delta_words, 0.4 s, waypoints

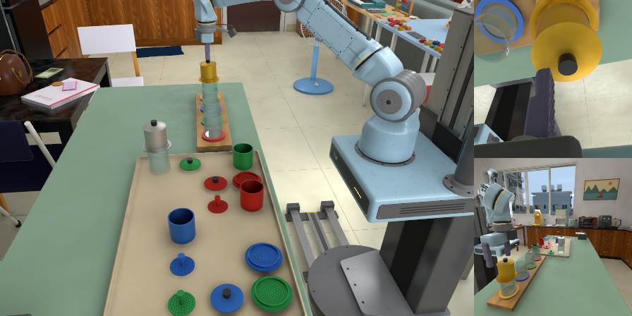R -106 418 1339, -1 100 1, -9 -1 100, 72. Base. Camera 1428, 0 54 84, 100 0 0

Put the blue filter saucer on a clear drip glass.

R right 29 up 10 near 150 tipaway 0
